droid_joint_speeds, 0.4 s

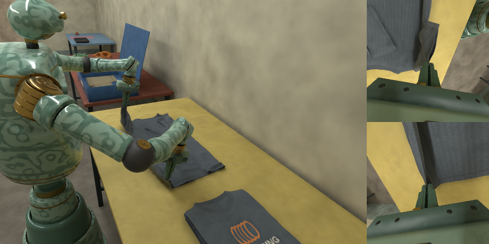R joints 62 41 -73 86 115 -115 -9, 443 -251 70, -27 0 -96, 96 0 -27, 3. L joints 70 50 -66 107 134 -132 14, 412 248 197, -20 -1 -98, -98 0 20, 3. Torso joints 372. Base. Camera 107 -994 726, 42 79 -45, 89 -45 4

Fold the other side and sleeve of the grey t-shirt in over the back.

[0.09, -0.17, -0.03, -0.37, 0.18, -0.15, -0.10, 0.95, 0.05, -0.24, 0.10, -0.45, -0.24, -0.02, -0.27, 0.95, 0.000, 0.000, 0.000, 0.000]
